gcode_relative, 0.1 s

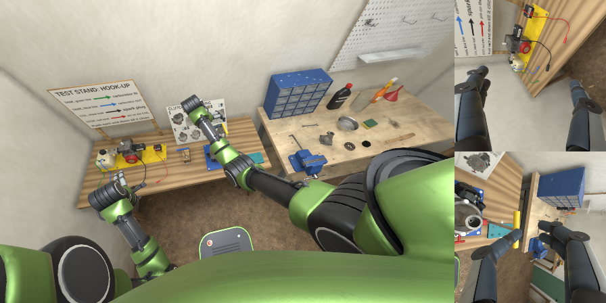R 686 -97 1196, 34 -73 -59, 24 -54 81, 26, tips 0 -22 146, 12 21 146, -12 21 147. L 426 386 1147, 69 33 -65, -58 -28 -76, 126, tips 0 75 145, 12 -74 147, -12 -74 147. Base. Head -12 58. Camera 102 -12 1833, 52 -11 -85, -21 -98 0

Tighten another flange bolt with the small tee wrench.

T1 G91 G1 X-4.4 Y-0.9 Z-0.2 A-0.1 B0.3 C11.1 S25.8
T2 G91 G1 X-0.3 Y0.1 Z0.1
